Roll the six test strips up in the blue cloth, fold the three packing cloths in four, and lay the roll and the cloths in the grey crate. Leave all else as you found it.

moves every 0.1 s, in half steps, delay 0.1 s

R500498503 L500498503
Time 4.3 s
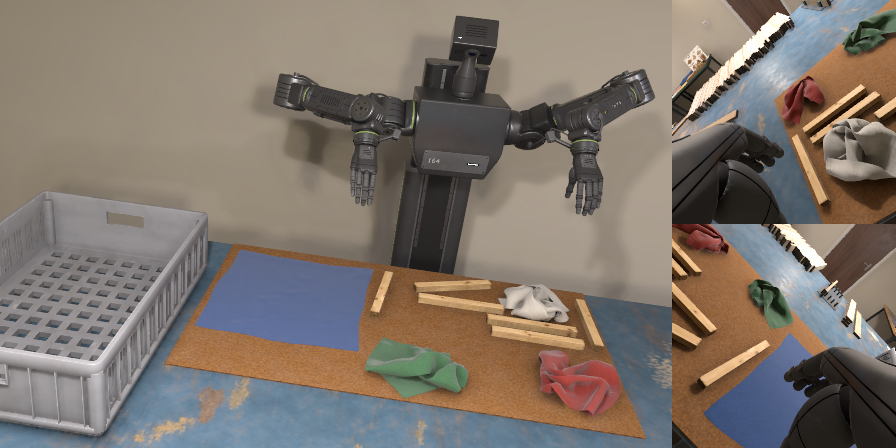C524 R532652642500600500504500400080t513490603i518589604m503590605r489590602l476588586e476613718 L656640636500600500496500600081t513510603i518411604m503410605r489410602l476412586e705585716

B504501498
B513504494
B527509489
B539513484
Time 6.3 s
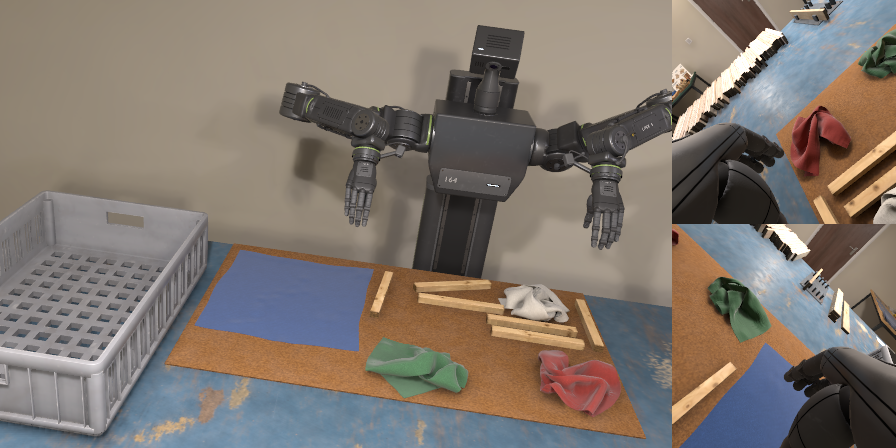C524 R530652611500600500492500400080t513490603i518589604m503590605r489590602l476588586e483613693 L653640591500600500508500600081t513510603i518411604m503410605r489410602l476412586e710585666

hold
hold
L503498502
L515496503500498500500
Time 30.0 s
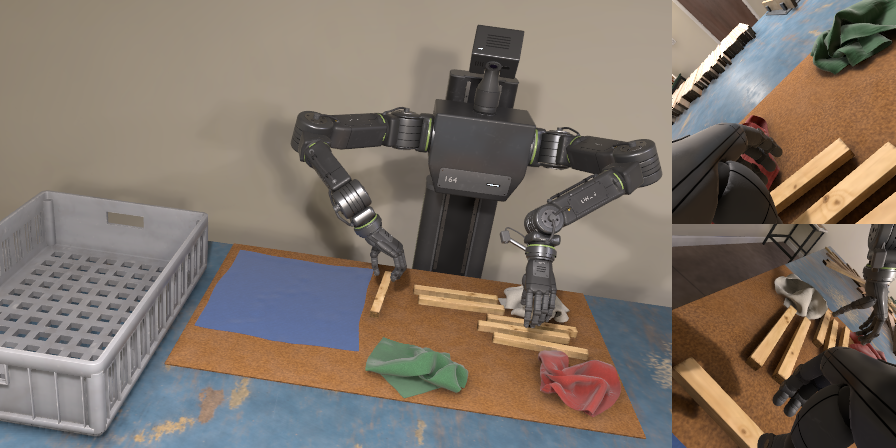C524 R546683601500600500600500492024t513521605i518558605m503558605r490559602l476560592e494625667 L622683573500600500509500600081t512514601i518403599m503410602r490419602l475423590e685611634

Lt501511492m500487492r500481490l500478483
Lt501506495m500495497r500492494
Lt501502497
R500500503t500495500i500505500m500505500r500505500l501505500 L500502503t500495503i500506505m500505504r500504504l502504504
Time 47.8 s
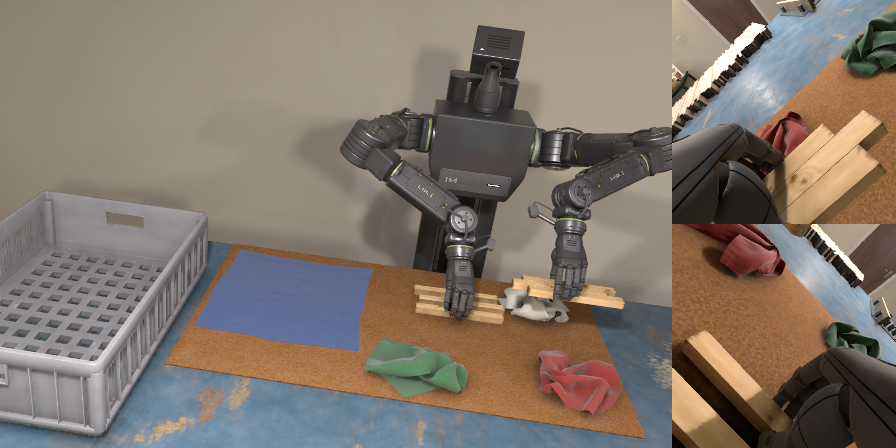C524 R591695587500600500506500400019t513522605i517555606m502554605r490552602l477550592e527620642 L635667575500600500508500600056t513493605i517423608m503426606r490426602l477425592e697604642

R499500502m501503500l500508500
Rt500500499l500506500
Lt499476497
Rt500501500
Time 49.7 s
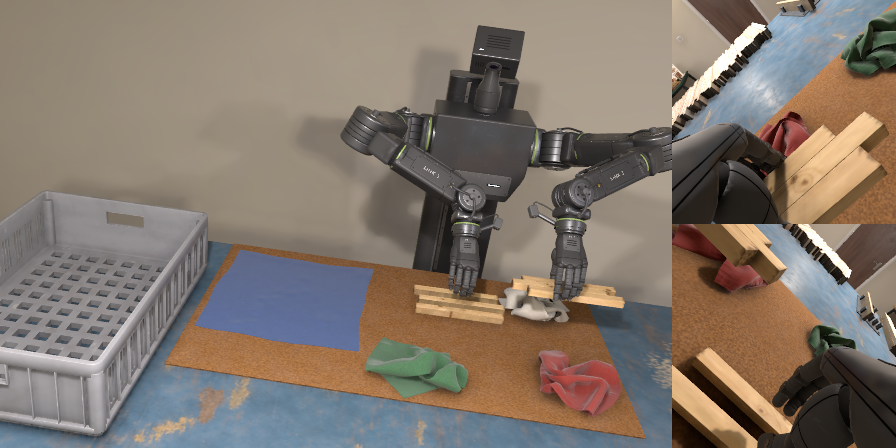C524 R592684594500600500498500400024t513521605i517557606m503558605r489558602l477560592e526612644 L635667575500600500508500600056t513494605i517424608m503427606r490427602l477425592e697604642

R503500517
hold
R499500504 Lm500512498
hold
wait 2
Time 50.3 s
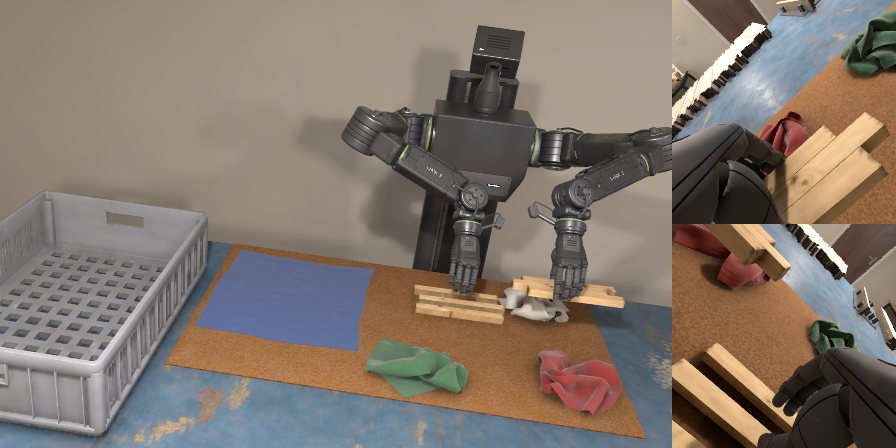C524 R593684597500600500495500400024t513521605i517557606m503558605r489558602l477560592e527612644 L635667575500600500508500600056t513494605i517424608m503427606r490427602l477425592e697604642

Rt500497500i500505500m500501500
Rt500483501i501521499m500512501r500506501l500502500
Rt499466496i501539492m500531497r500520500l499511499
Rt498458488i500543485m500544489r500537494l498524495
Rt499466485i499529487m500538486r500543487l496535486 Lt500475496
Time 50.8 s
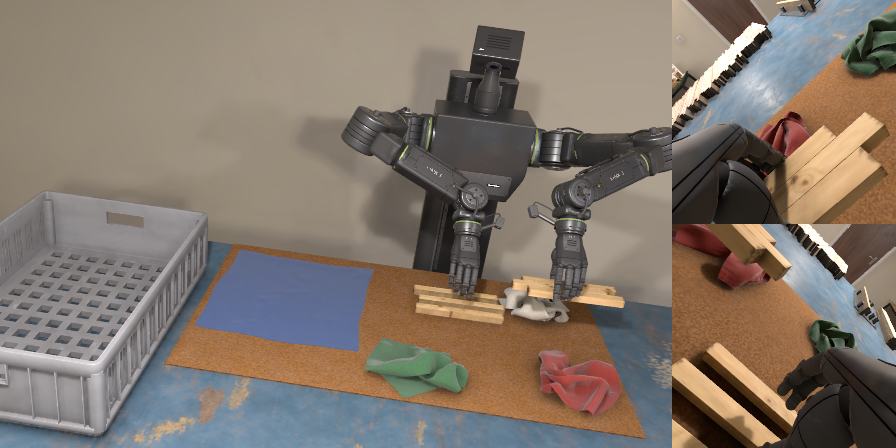C524 R593684597500600500495500400057t512505606i518578605m503571606r489565603l476563592e527612644 L635667575500600500508500600056t513494605i517424608m503427606r490427602l477425592e697604642

Rt500479487i500516490r501530488l498533479
Rt501491492m500510493l500521483
Rm500504497r500507495
Rl500503496
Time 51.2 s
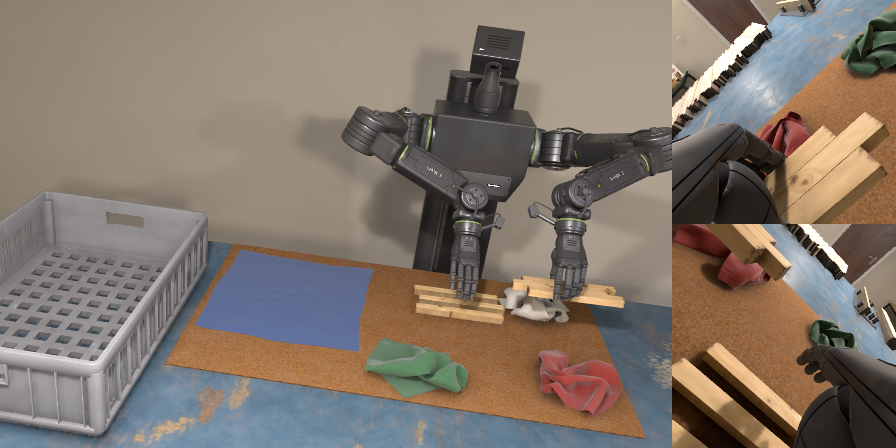C524 R593684597500600500495500400080t512470590i518609590m503609592r490607591l474602573e527612644 L635667575500600500508500600056t513494605i517424608m503427606r490427602l477425592e697604642

Rl500501499
Rr500501499
R499500502t500503503i500497503m500496503r500496504l501497503
R499506502t500504504i500496504m500495504r500495504l501496505
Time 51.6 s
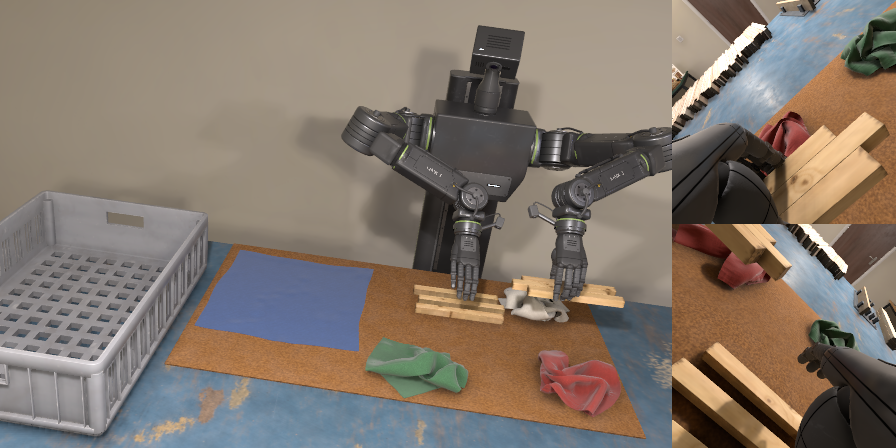C524 R593684597500600500495500400080t512469589i518610590m503610591r489611588l474606569e527612644 L635667575500600500508500600056t513494605i517424608m503427606r490427602l477425592e697604642

R498514503t500504504m500496504r500494504l501497504
R499526504i500495504m500496504r500495503
R499532504t500502502r500497502l501497503e507518493
R499536504e507518493
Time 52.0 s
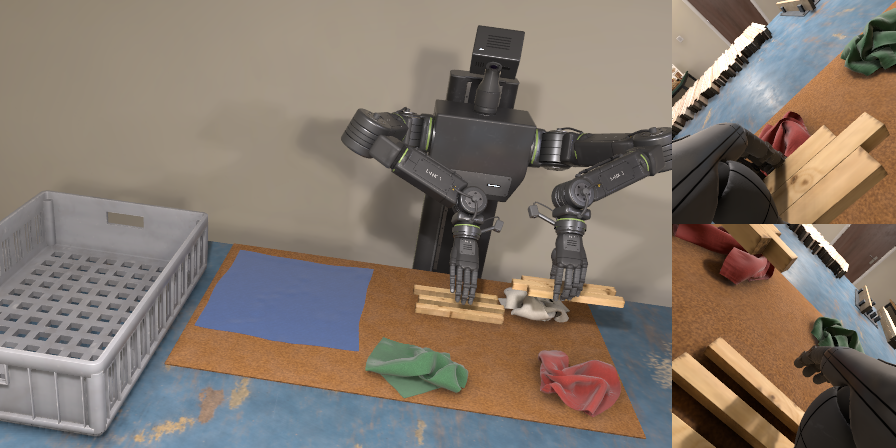C524 R593687597500600500495500400080t512473593i518604595m503605596r489604593l475602574e527614643 L635667575500600500508500600056t513494605i517424608m503427606r490427602l477425592e697604642

R498534503t500502502e506514495
R498528503t500502501i500497502m500498501e503518495 Li500503500
R500522503t500498498i499500500m500499500e506516495
R500518503t500499499i500501500
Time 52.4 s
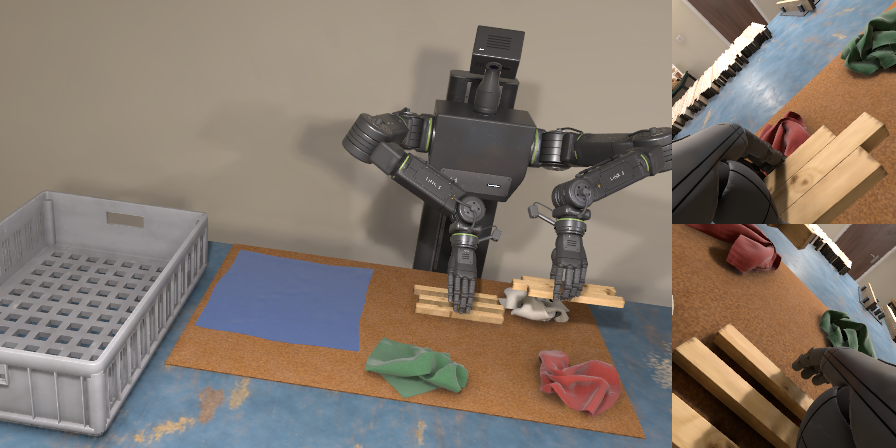C524 R593693597500600500496500400080t512476595i518601597m503603597r489603594l476599576e528616642 L635667575500600500508500600056t513494605i517424608m503427606r490427602l477425592e697604642

R500514503t500501500i500501499
Rm500501500
hold
hold
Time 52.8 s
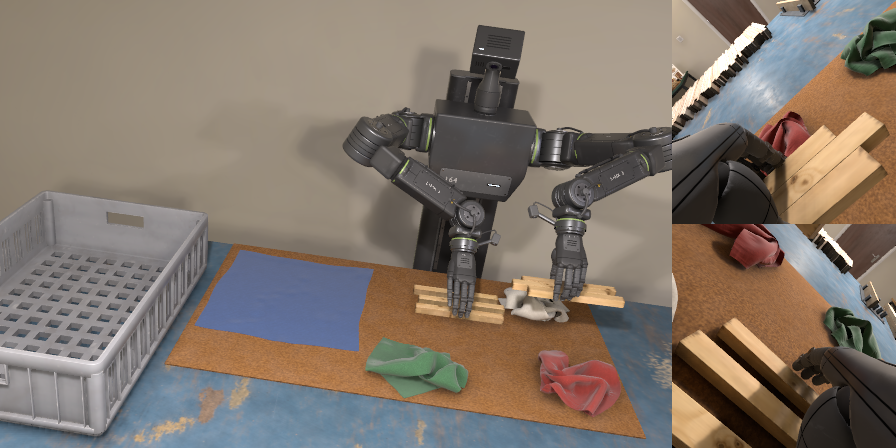C524 R593695598500600500495500400080t513476595i518602596m503603597r489603594l476599576e528618642 L635667575500600500508500600056t513494605i517424608m503427606r490427602l477425592e697604642

R498498503
Rt500499500i500499501m500497502r500499501l501499501
Rt500501502i500496503m500494504r500496503l501497503
Rt500502502r500496503l500497503
Rt500503502i500495503m500494503r500495503l500496504
Rt500504502i500495503m500494503r500495503l500496504
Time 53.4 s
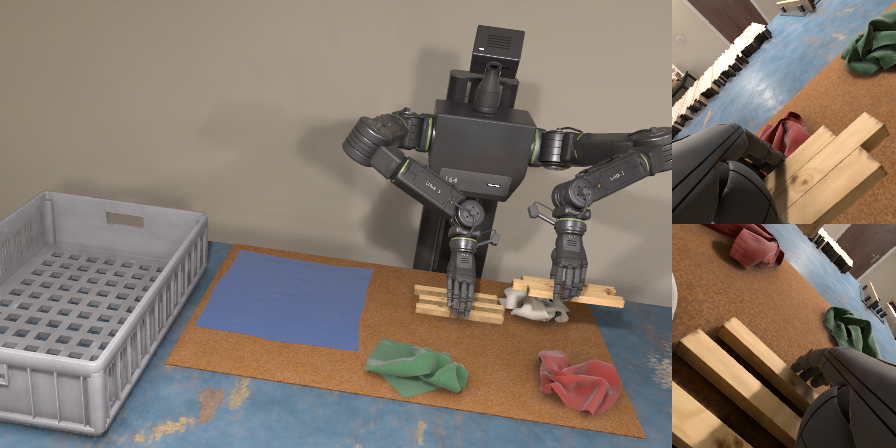C524 R593695598500600500495500400080t512477597i518599598m503599600r490600596l476597579e528618642 L635667575500600500508500600056t513494605i517424608m503427606r490427602l477425592e697604642

Ri500496503m500495503r500496503l500496503
Rt500504502i500496503m500495503r500496503l500496503
Rt500503502i500495503m500495502r500495503l500496503
Rt500503502i500493503m500494501r500494502l500496503
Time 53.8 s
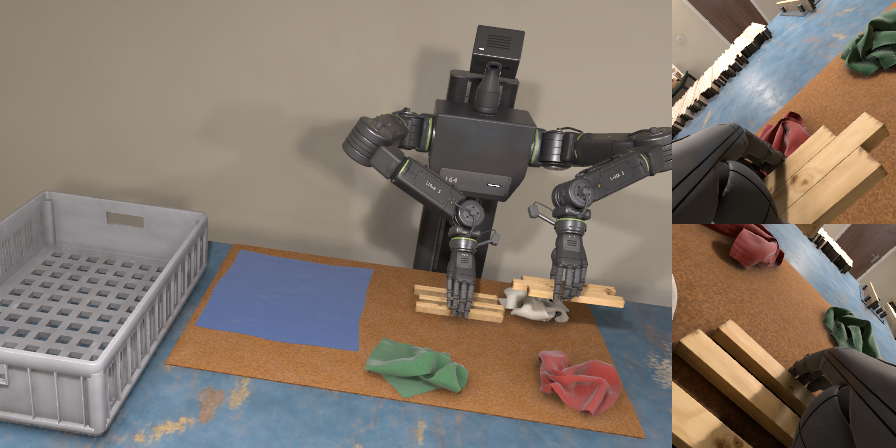C524 R593695598500600500495500400080t512482599i518594602m503593604r490595600l476592583e528618642 L635667575500600500508500600056t513494605i517424608m503427606r490427602l477425592e697604642

Rt500504502i500493503m500495501r500494502l500495503
Rt500505503m500495500r500495501l500495503
Rt500506502i500501499m500495500r500494500l500497502
Rt500506502i500503499m500495500 Lm501512498r500504500
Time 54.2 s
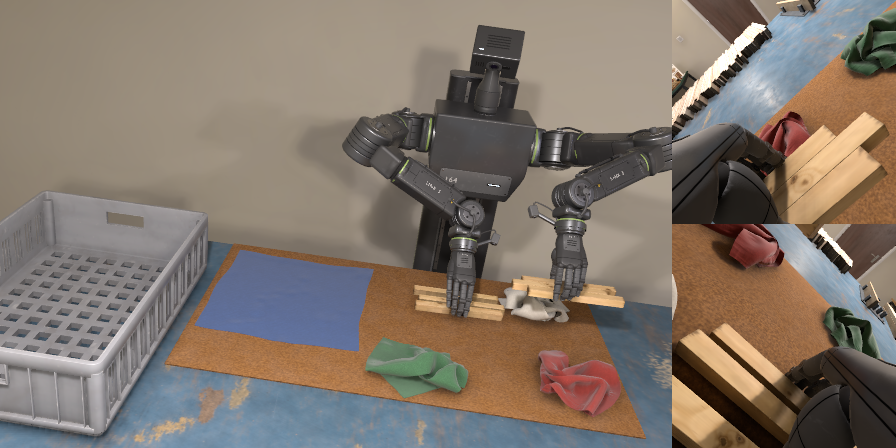C524 R593695598500600500495500400080t512486601i517587605m503586605r490588602l476586587e528618642 L635667575500600500508500600056t513494605i517424608m503427606r490427602l477425592e697604642

Rt500505502m500495500r500495500l500498501
Rt500502501i500502499m500495500r500495500l501496502 Li499503500
Rt500502501m500495500r500494500
Rt500502501m500495500r500495500
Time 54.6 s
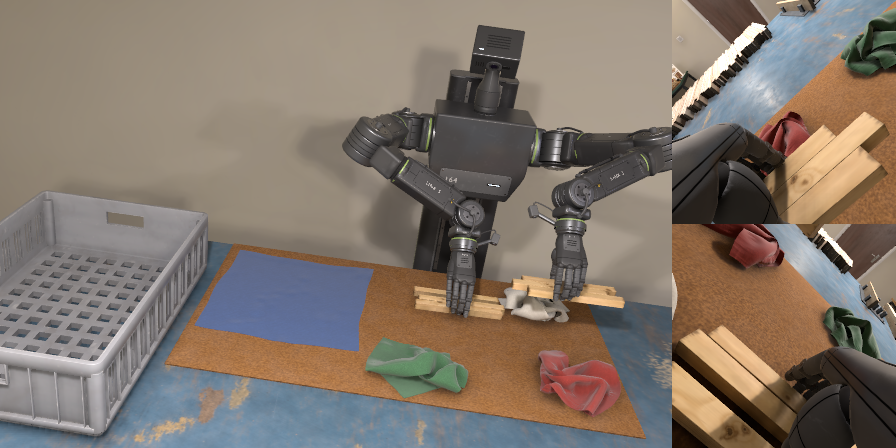C524 R593695598500600500495500400080t512491604i518590604m503580605r490581602l476583588e528618642 L635667575500600500508500600056t513494605i517424608m503427606r490427602l477425592e697604642

Rt500507501m500495500r500495500l500496502 Li500503500
Rm500495500r500495500l500496502
Rt500505500m500495500r500495500l500496502
Rt500503500m500495500r500495500l500496501
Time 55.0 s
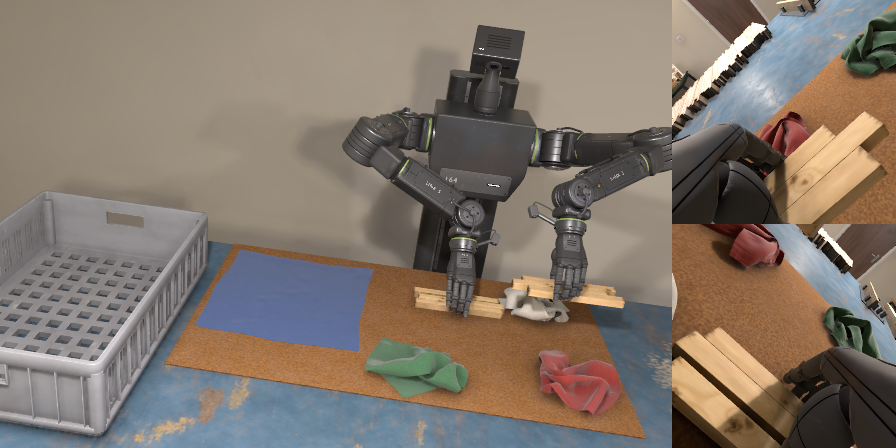C524 R593695598500600500495500400071t512497605i517587605m503574605r490574602l477579590e528618642 L635667575500600500508500600056t513494605i517424608m503427606r490427602l477425592e697604642

Rt500503500m500495500r500495500l500495501
Rt500504500m500495500r500495500l500495500
Rt500499500i501500500m499500500r500502500l499500499
Rt500507501i500496501m500499500r500505500l499505499
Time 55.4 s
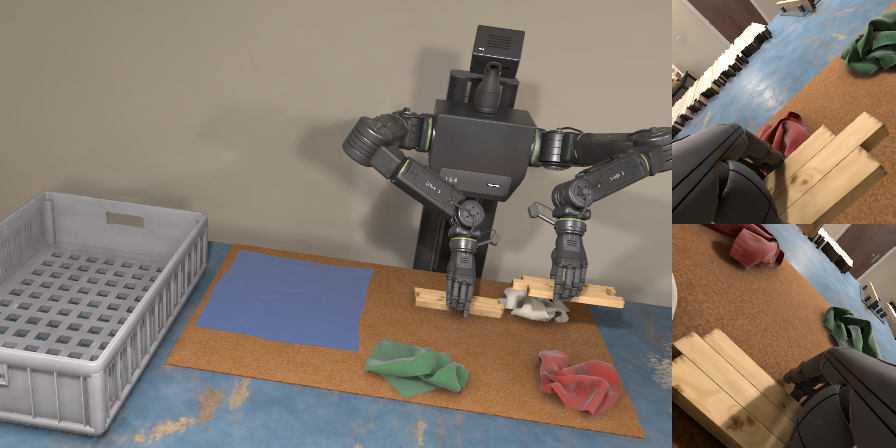C524 R593695598500600500495500400066t513500605i517587605m504570605r490569602l478570593e528618642 L635667575500600500508500600056t513494605i517424608m503427606r490427602l477425592e697604642

Rt500517500i500492502m500497499r500504500
Rt501527499i499488503m500493499
Rt501525498i500491501m500490498r500498500
Rt500523497i500492500m501485497r500496500l500499500
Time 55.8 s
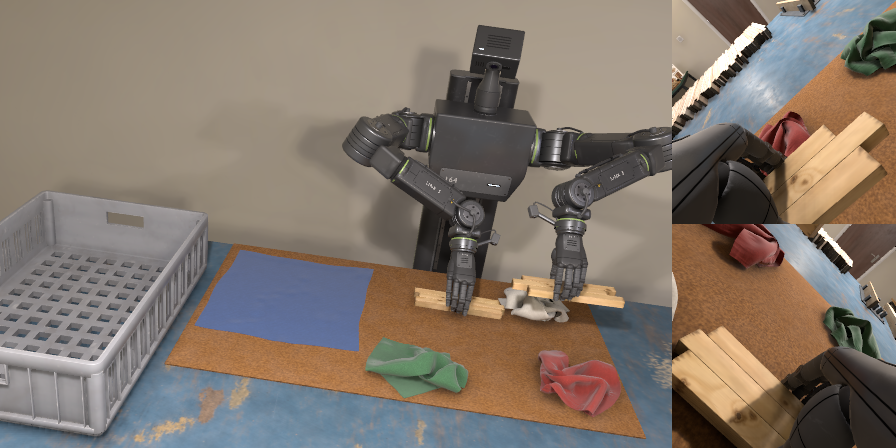C524 R593695598500600500495500400056t513505605i517577608m503573605r490573602l477574592e528618642 L635667575500600500508500600056t513494605i517424608m503427606r490427602l477425592e697604642

Ri500494500m501484497r500495500
Rm501483497
Rt500523497
Rt499523497m501484497r500496500
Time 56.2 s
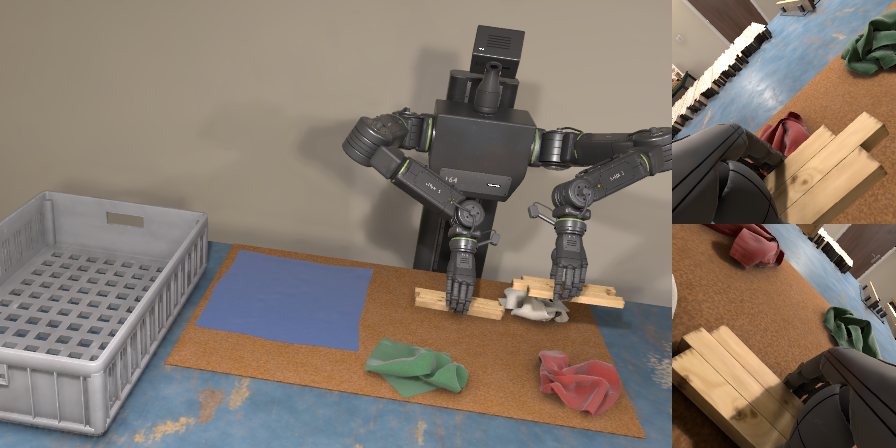C524 R593695598500600500495500400054t514506605i517574607m503572605r490572602l477573592e528618642 L635667575500600500508500600056t513494605i517424608m503427606r490427602l477425592e697604642

hold
hold
hold
hold
Rt498524497
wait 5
Rt497523497
hold
Lt499475496
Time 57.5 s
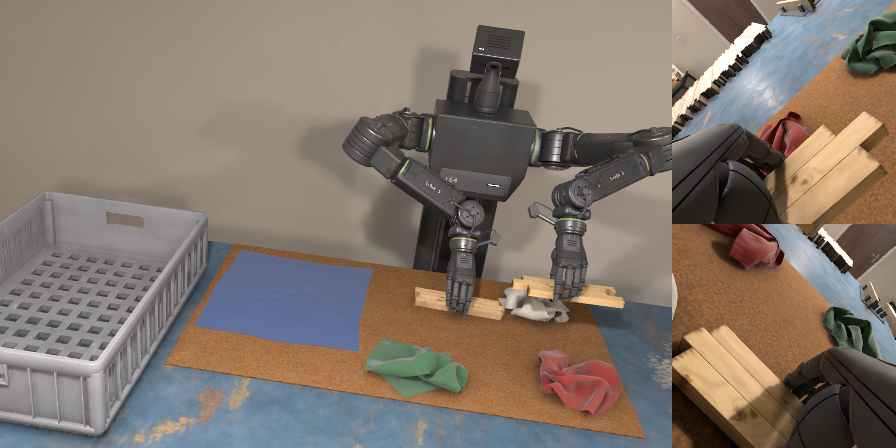C524 R593695598500600500495500400055t513506605i517574607m503572605r489572602l477573592e528618642 L635667575500600500508500600056t513494605i517424608m503427606r490427603l477425592e697604642

hold
hold
hold
Rt499524497 Li500503500
hold
Rr501496500
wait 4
R499490502
R499478502
R503460500r500496500
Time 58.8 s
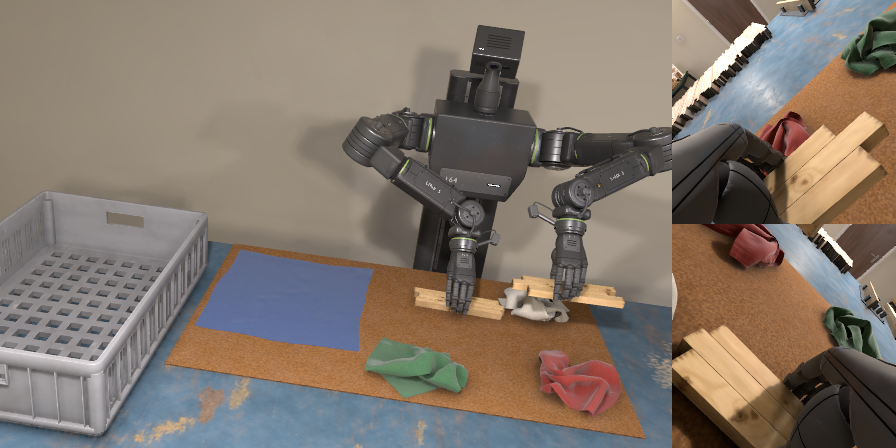C524 R593695598500600500495500400055t512506605i517574607m503572605r490572602l477573592e528618642 L635667575500600500508500600056t513494605i517423608m503427606r490426603l477425592e697604642

R506448495500498500500
R515448486
R522456476500496500500
R526468474500496500500
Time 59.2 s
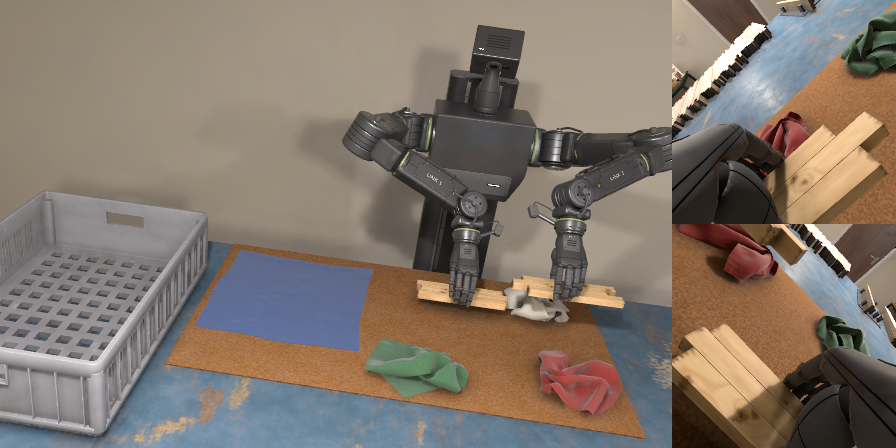C524 R594688597500600500496500400055t512506605i517574607m503572605r490572602l477573592e528614643 L635667575500600500508500600056t513494605i517423608m503427606r490426603l477425592e697604642

R525478476500496500500e527492492
R520486482e521492495
R514490488498498499500i501496500
R507492493498498499500
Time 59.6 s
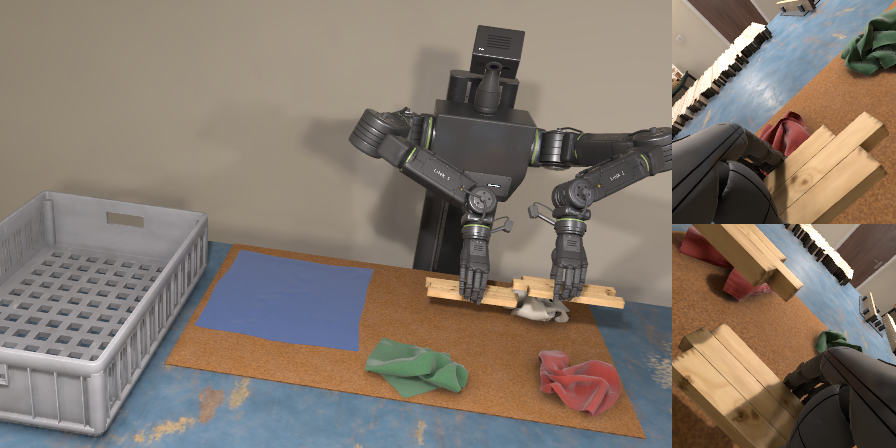C524 R598684592500600501498501400055t512506605i517574607m503572605r490572602l477573592e532612642 L635667575500600500508500600056t513494605i517423608m503427606r490426603l477425592e697604642

hold
Ri500496501
hold
hold
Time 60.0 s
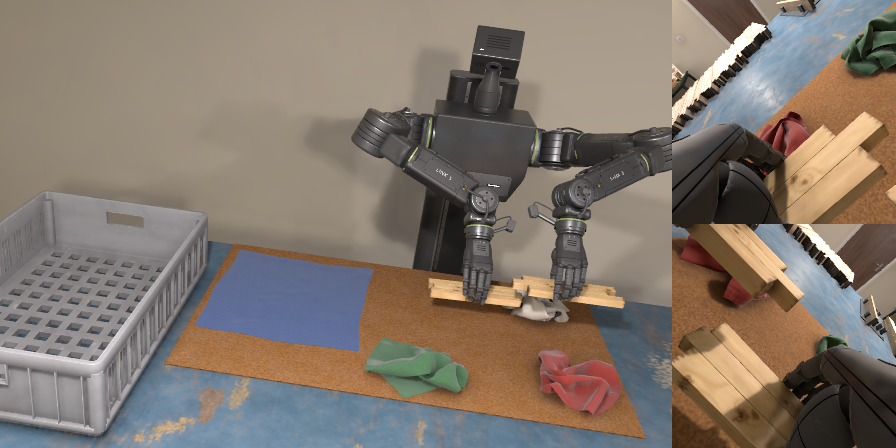C524 R599683591500600500499500400055t512506605i518574607m503572605r490572602l477573592e533612641 L635667575500600500508500600056t513494605i517423608m503427606r490426603l477425592e697604642

Rt500524497
Rm500485497 B500499500
B500494500
Li500502500 B500485500
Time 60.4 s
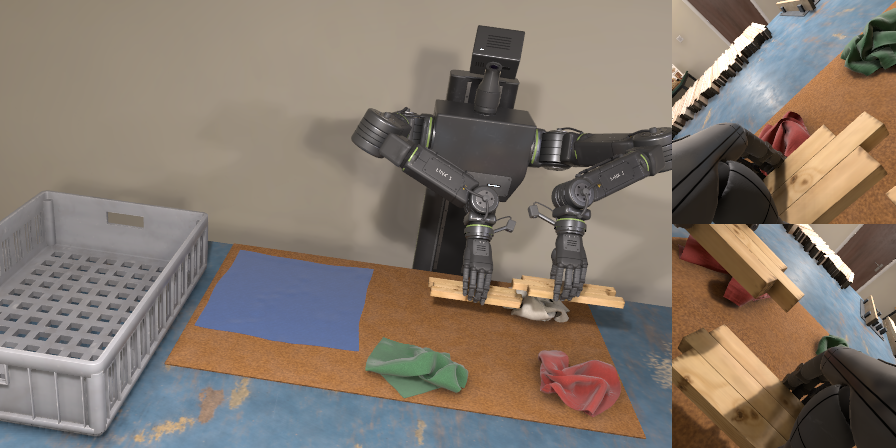C524 R599683591500600500499500400055t513506605i518575608m503572605r490572602l477573592e533612641 L635667575500600500508500600056t513494605i517424608m503427606r490426603l477425592e697604642

B500474500
B501464500
B501455500
B501447500
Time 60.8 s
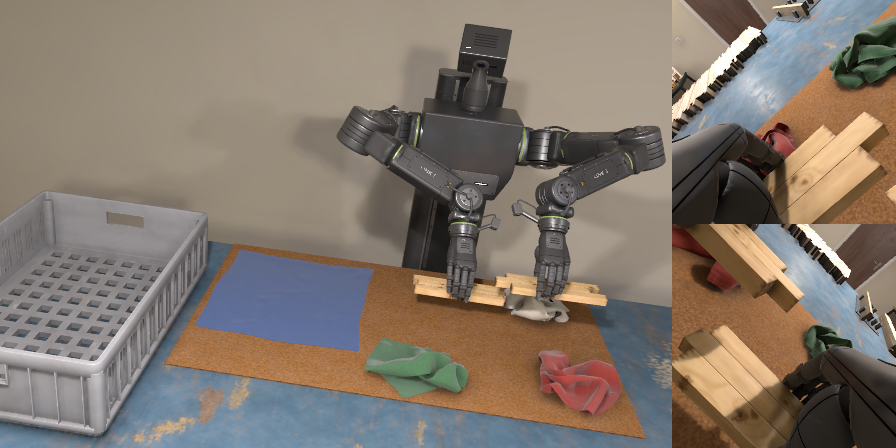C524 R588683592500600500499500400055t513506605i518575608m503572605r490572602l477573592e523612642 L624667576500600500508500600056t513494605i517423608m503427606r490426603l477425592e688604642

B500440500
B501435500
B501431500
B501428500
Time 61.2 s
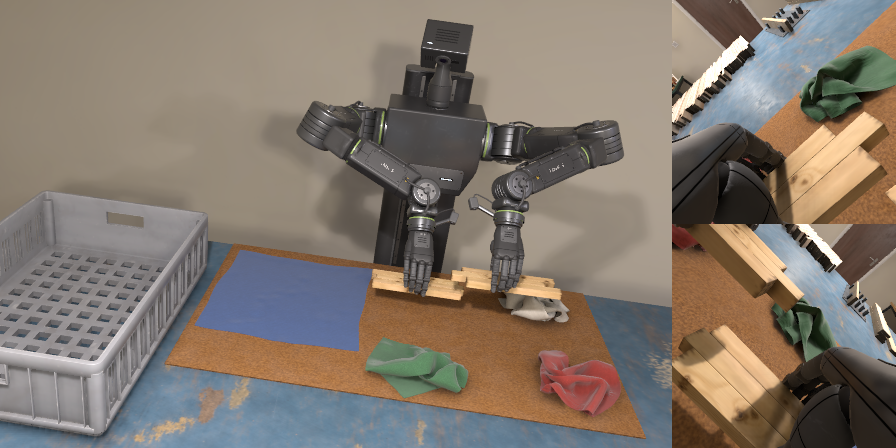C524 R563683593500600500499500400055t513506605i518575608m503572605r490572602l477573592e499612644 L599667578500600500508500600056t513494605i517423608m503427606r490426603l477425592e664604644

B501427499
B501428499
B501430500
B501433500
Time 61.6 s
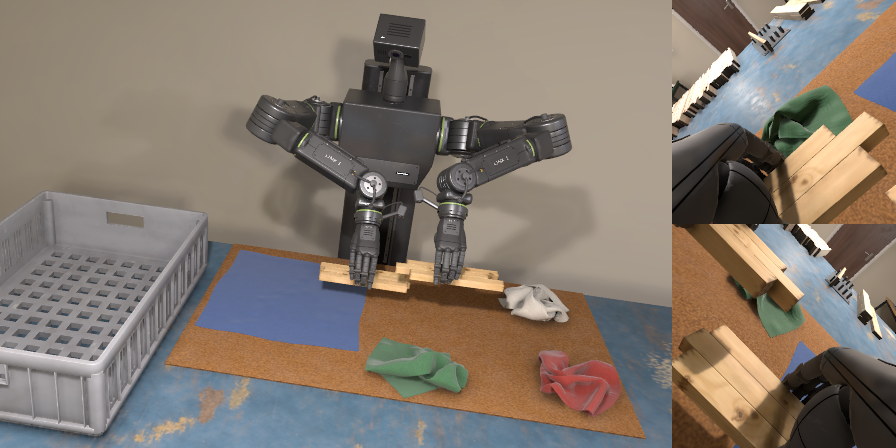C524 R532683595500600500499500400055t513506605i518575608m503572605r490572602l477573592e470612646 L569667579500600500508500600056t513494605i517423608m503427606r490426603l477425592e635604646

Ri499495500 B501438500
B501444500
Rt499524497 B500451500
B500459500
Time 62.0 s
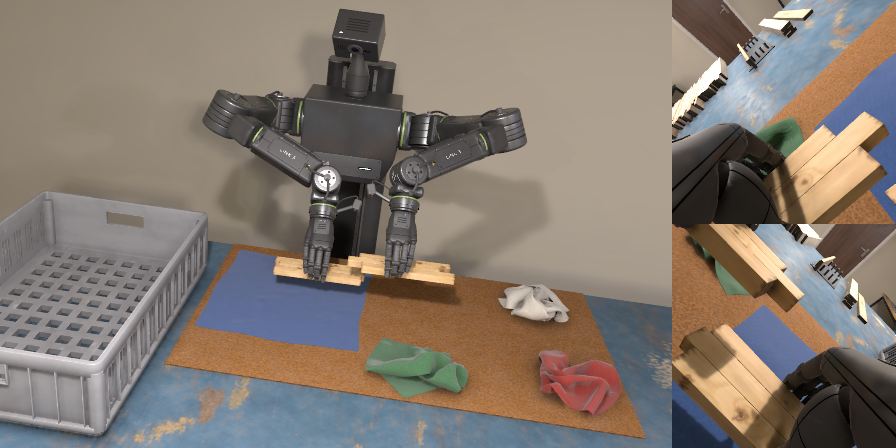C524 R507683597500600500499500400055t513506605i517574607m503572605r490572602l477573592e444612647 L544667581500600500508500600056t513494605i517423608m503427606r490426603l477425592e609604648

B500468500
B501478500
Lm500512498 B500489500
hold
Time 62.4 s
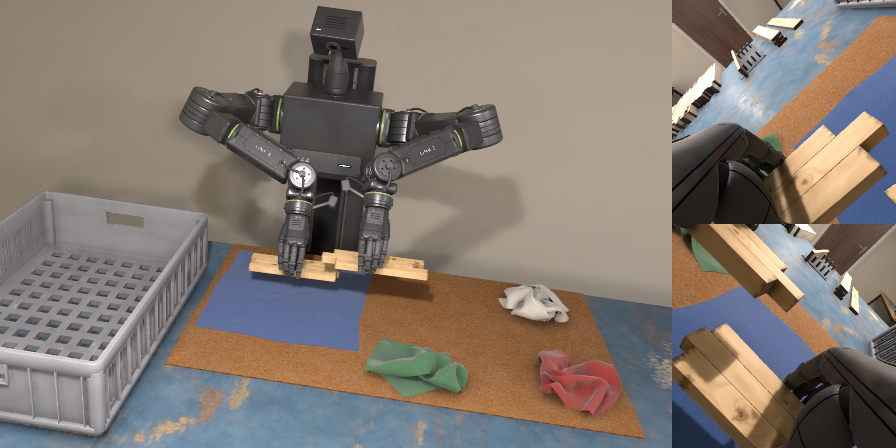C524 R495683598500600500499500400055t513506605i517574607m503572605r490572602l477573592e430612648 L531667582500600500508500600056t513494605i517423608m503427606r490426603l477425592e595604649

hold
hold
hold
hold
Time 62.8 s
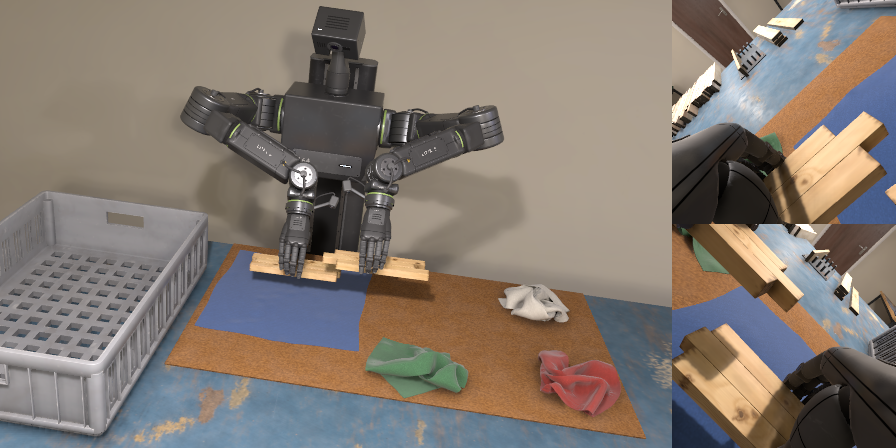C524 R496683598500600500499500400055t513506605i517574607m503572605r490572602l477573592e429612648 L533667582500600500508500600056t513494605i517423608m503427606r490426603l477425592e594604649

Rt498524497
Ri501496500
R500498503 L500498503
hold
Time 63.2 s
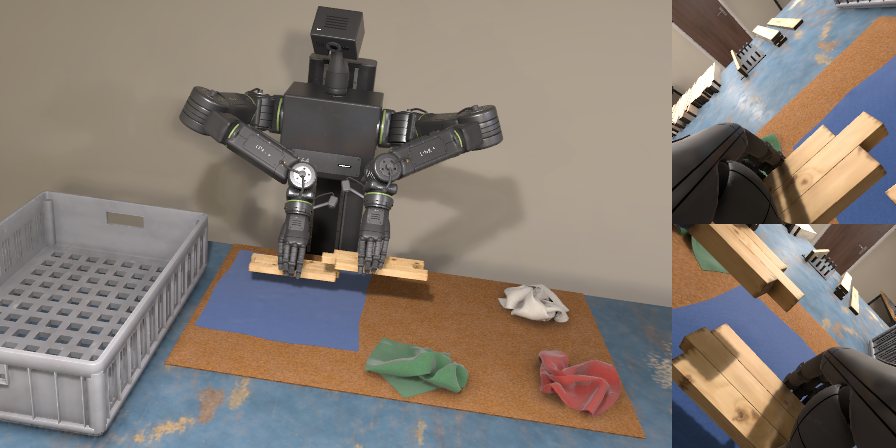C524 R496683598500600500499500400055t512506605i517574607m503572605r490572602l477573592e429612648 L532667582500600500508500600056t513494605i517423608m503427606r490426603l477425592e594604649

hold
R498506503
R499516504
R499528504500498500500
R499538504
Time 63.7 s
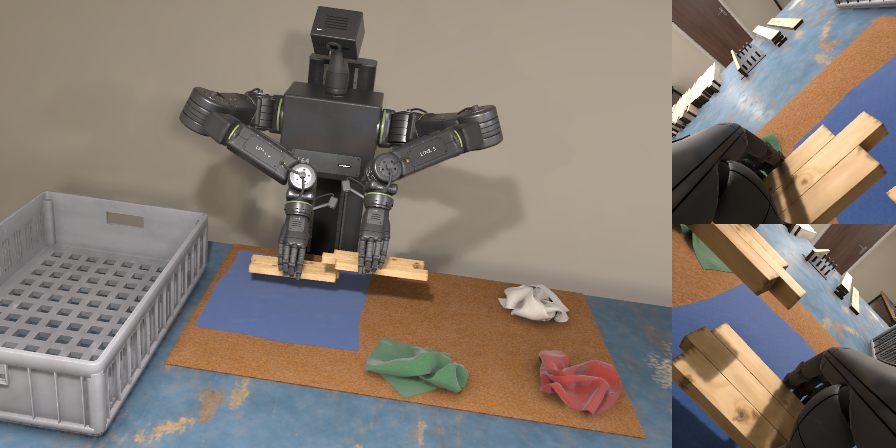C524 R496684598500600500499500400054t512506605i518574607m503572605r490572602l477573592e429613648 L532667582500600500508500600056t513493605i517423608m503427606r490426603l477425592e594604649

R499542504500498500500
R499540504500498500500
R499532504 Lt499475497
R499524504i499496500
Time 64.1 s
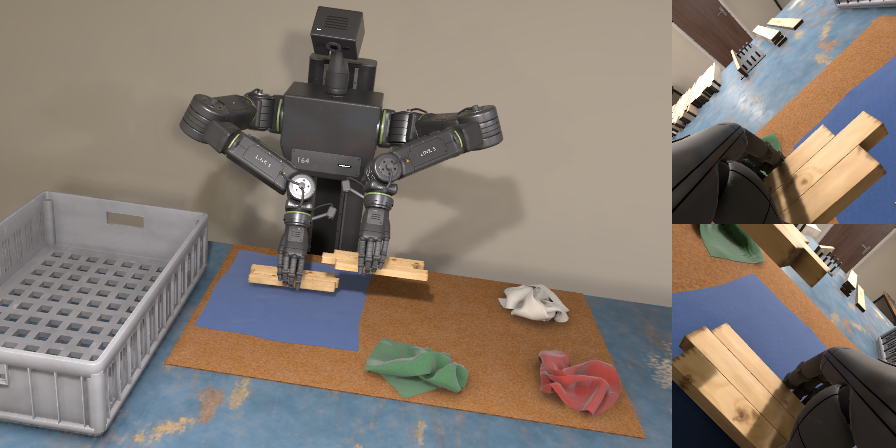C524 R496691598500600500500500400054t512506605i518574607m503572605r490572602l477573592e430617647 L532667582500600500508500600056t513493605i517423608m503427606r490426603l477425592e594604649

R499514504498498499500t499523497
Ri500496501
Rm501485498
R499498502500500500500
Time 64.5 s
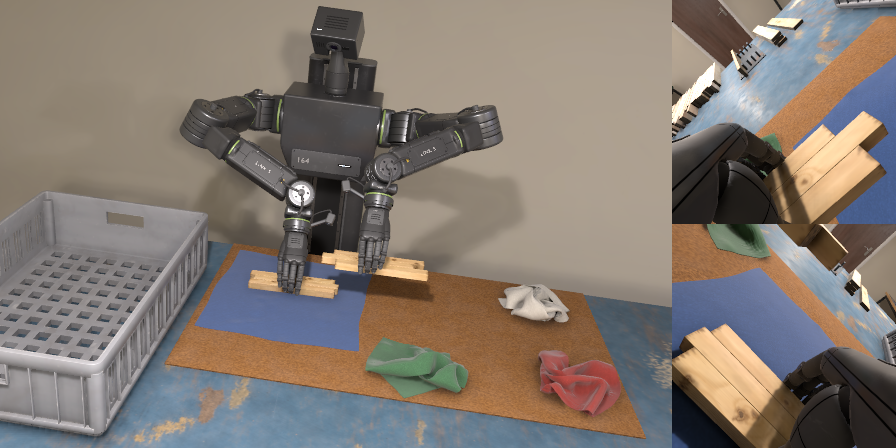C524 R496694598500600500501500400055t513506605i517574607m503572605r490572602l477573592e430620647 L532667582500600500508500600056t513493605i517423608m503427606r490426603l477425592e594604649

Ri500495500
hold
Rt499519498i500496500m501488498r500497500
Rt500507500i500499500m500495499r500499500
Rt500499500i500501500m500501500r500501500
Rt500499500i500502500l500502500
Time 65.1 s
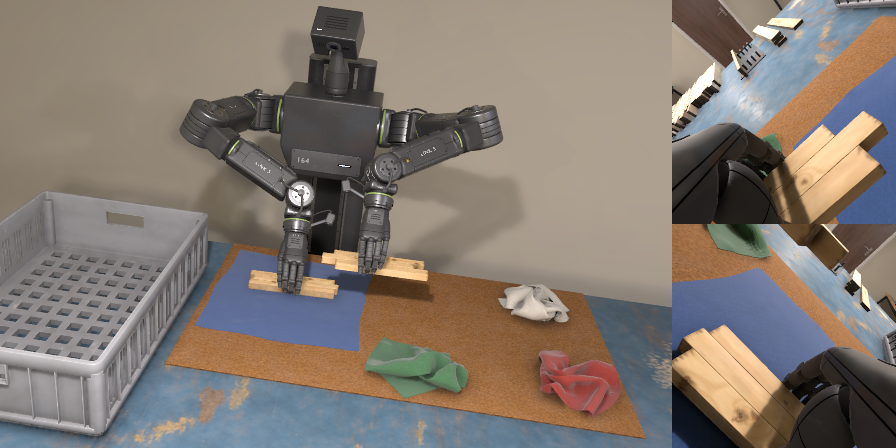C524 R496695598500600500501500400055t513505605i518574607m503572606r490572602l477573592e430620647 L532667582500600500508500600056t513493605i517423608m503427606r490426603l477425592e594604649

Rt500499500i500502500m500502500r500502500
Rt500498500i500503500m500502500r500503500l500502499
Rt500497500i500503500m500503500r500504500l500503499
Ri500501500
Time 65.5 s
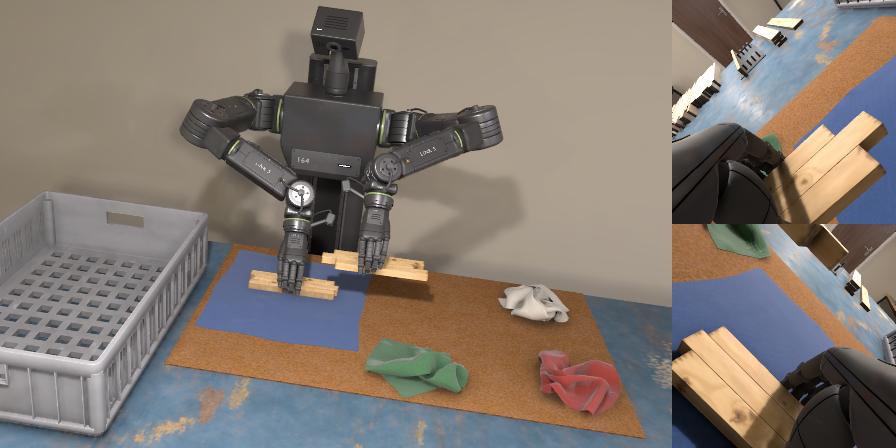C524 R496694598500600500501500400060t513502605i518577607m503574606r490574603l477575592e430620647 L532667582500600500508500600056t513493605i517423608m503427606r490426603l477425592e594604649

Rt500496500i500503500m500507500r500507500l500506498
Ri500504499
hold
Ri500503499
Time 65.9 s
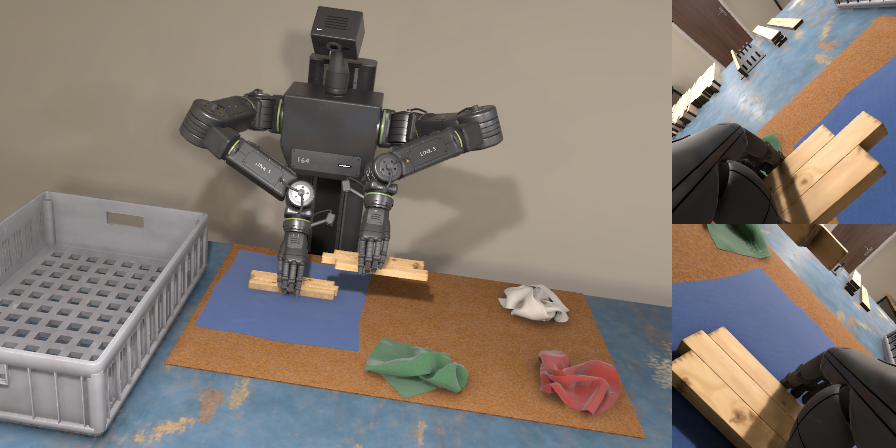C524 R496694598500600500501500400069t513498605i518580607m503581606r490581603l476581590e430620647 L532667582500600500508500600056t513493605i517423608m503427606r490426603l477425592e594604649

Ri500501499
Ri500501499
Ri500502498m501500499l500501500
Ri500503498
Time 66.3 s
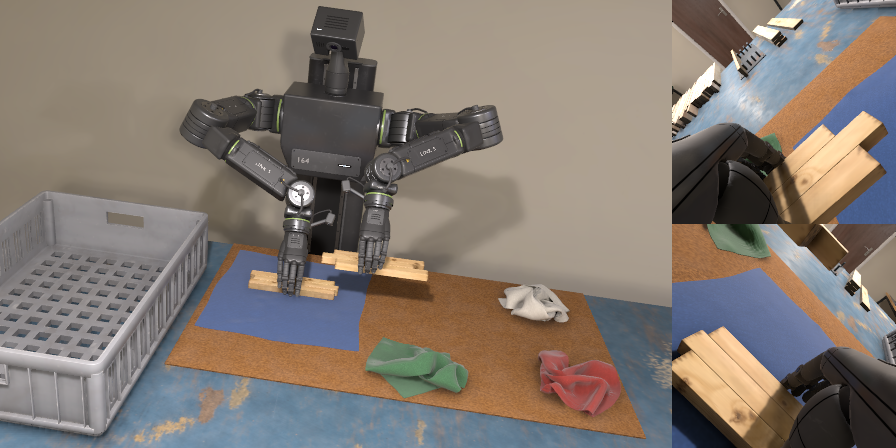C524 R496694598500600500501500400070t513497605i517578607m503582605r490582603l476582589e430620647 L532667582500600500508500600056t513493605i517423608m503427606r490426603l477425592e594604649

Ri500504498
Ri500504498
Ri500504498 Lt498475496
Ri500503498
R499494502t500496499i500507498m500504500r500504500l500504498
R499482502e502488501
R498462503e499474504
